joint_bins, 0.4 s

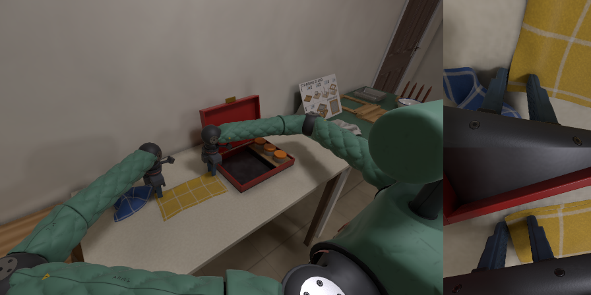R joints 82 25 -85 102 -98 93 -11, 741 37 818, 1 0 -100, -100 5 -1, 26. L joints 94 55 -99 107 90 -83 -41, 755 301 819, 0 0 -100, -100 5 0, 26. Torso joints 527. Base. Camera 57 457 1531, 67 -47 -58, -57 -82 1

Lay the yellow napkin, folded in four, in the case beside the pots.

131 128 130 128 132 131 129 60 130 128 130 128 130 125 128 60 128 128 128 128
